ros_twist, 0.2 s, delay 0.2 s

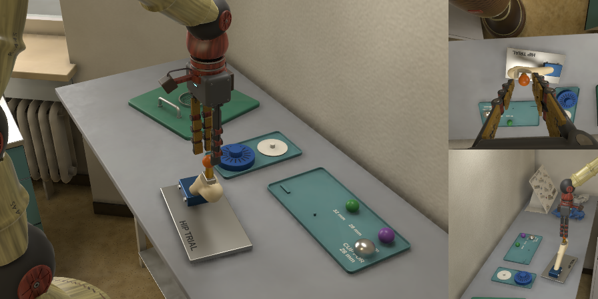R 446 225 1127, 0 0 -100, -3 100 0, 40. Base. Camera 53 -625 1759, 37 74 -56, 89 -45 0

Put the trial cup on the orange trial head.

twist: {linear: {x: 0.218, y: -0.155, z: -0.055}, angular: {x: 0.01, y: -0.01, z: 0.66}}
gripper: {position: 0.058}
cmd_vel: {linear: {x: 0.000, y: 0.000}, angular: {z: 0.00}}
